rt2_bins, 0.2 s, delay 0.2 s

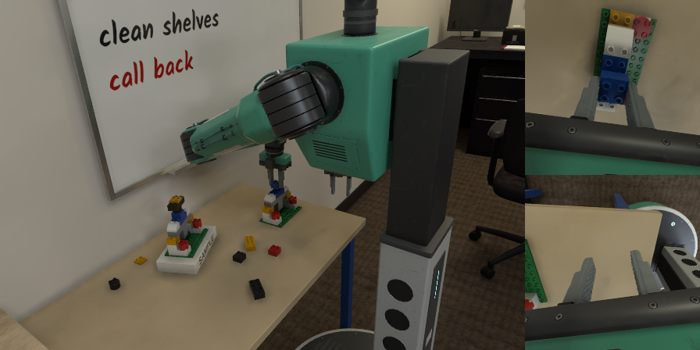R 243 -288 109, -1 1 -100, -97 -26 1, 44. L 455 -183 132, 1 -1 -100, -100 -9 -1, 31. Base. Camera -375 888 817, 58 -69 -43, -79 -62 -6

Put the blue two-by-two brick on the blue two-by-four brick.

0 128 128 128 128 128 128 153 128 128 125 128 128 128 207 128 128 128
